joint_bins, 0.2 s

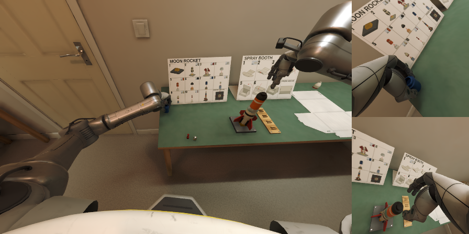R joints 58 78 -39 125 62 -96 77, 612 -367 312, 0 -1 -100, 93 -38 0, 52, tips 13 16 134, 26 85 136, 7 85 135, -11 43 71. L joints 43 38 -50 105 34 -71 42, 679 120 38, 0 0 -100, -93 37 0, 29, tips 15 -27 134, 26 -71 136, 7 -72 135, -11 -45 61. Torso joints 637. Base. Camera 133 6 592, 65 6 -76, 9 -100 0

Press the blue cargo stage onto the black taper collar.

128 128 128 128 128 128 128 130 128 128 128 128 128 128 128 128 128 128 128 128 134 131 132 134 136 118 129 34 128 128 128 128 128 128 128 128 128 128 127 128 128 128 128 128
